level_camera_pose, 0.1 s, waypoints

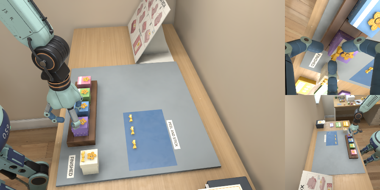R -227 586 541, 1 100 0, 99 -1 12, 36, tips 0 -25 132, 23 13 132, -23 13 132. Base. Camera 673, 1 66 75, 100 -1 0
R443647385501600500599499512036t500500500i500500500m500500500 B500500500

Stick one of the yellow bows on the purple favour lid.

R444650386501600499599499512035i499500500 B500499500
